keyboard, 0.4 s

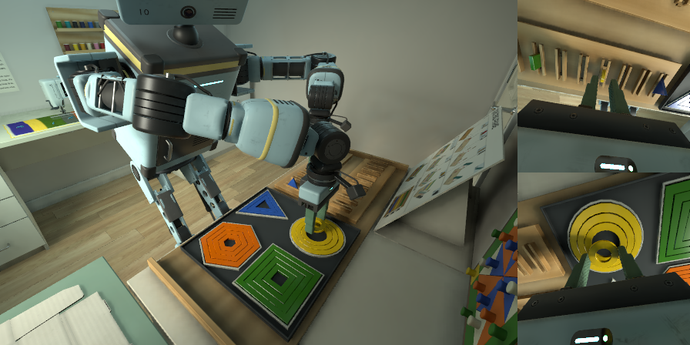R 137 404 439, 1 100 -2, -64 -1 -77, 49. L 186 381 720, 1 100 0, -65 0 -76, 20. Base. Camera 1253, 0 51 86, 100 1 0

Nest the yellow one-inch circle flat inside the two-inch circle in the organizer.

R> d1 f6 x6
